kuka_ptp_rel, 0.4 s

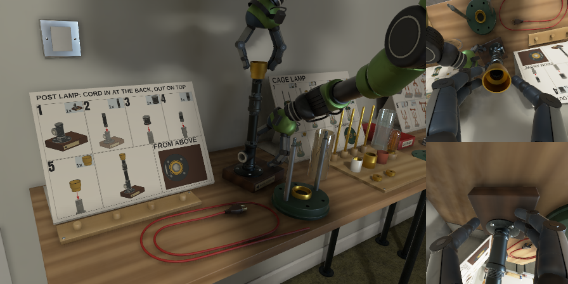R joints 17 20 44 68 -45 111, 611 -243 61, 11 41 -91, -94 -25 -23, 60, tips 0 -39 145, 12 38 147, -12 38 147. L joints -44 59 30 -36 -109 -65, 592 -179 339, 0 0 -100, 22 98 1, 49, tips 0 34 145, 12 -33 147, -12 -33 146. Torso joints 842. Base. Camera -97 335 451, 81 -46 -36, -48 -88 5

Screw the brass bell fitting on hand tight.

R: GRIP(68.2)
L: PTP_REL {A1 -0.09, A2 -0.03, A3 0.02, A4 -0.25, A5 0.54, A6 -0.78}
L: GRIP(38.8)
L: SET_thumb({thumb_x 0.0, thumb_y -5.2, thumb_z 0.0})
L: SET_index({index_x 0.0, index_y 5.3, index_z 0.0})
L: SET_middle({middle_x 0.0, middle_y 5.0, middle_z 0.0})
